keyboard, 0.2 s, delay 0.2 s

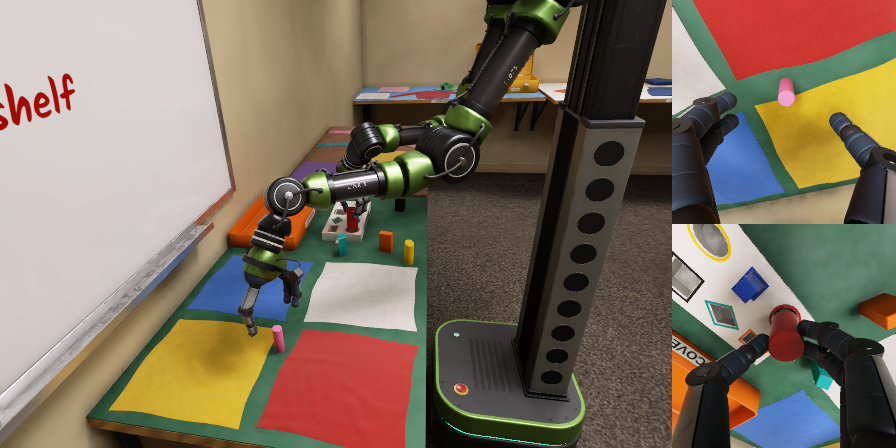R 18 524 1105, 0 100 -1, 68 0 -73, 25, tips 0 -21 145, 12 21 146, -12 21 146. L -155 521 640, 0 100 0, -60 0 -80, 90, tips 0 55 145, 12 -53 147, -12 -53 147. Base. Camera 614, -3 46 89, 100 6 0

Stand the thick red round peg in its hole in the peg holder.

R> f3 x15
